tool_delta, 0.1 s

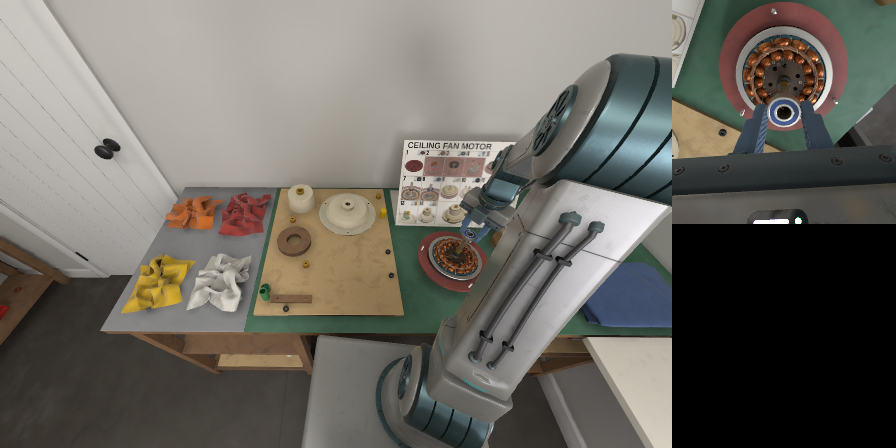R 369 535 415, 0 100 0, 60 0 -80, 34. Base. Camera 716, 0 77 64, 100 0 0

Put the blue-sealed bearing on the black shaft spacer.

R499499503500500500494 B500500500
